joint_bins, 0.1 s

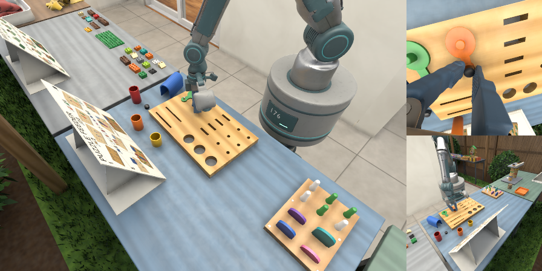R joints 35 36 122 20 23 -23, 421 -236 54, 8 11 -99, 50 85 13, 21. Torso joints 162. Base. Camera 853 294 729, -41 -47 -78, -76 65 1

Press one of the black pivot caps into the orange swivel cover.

128 129 128 129 127 127 35 128 128 128 128
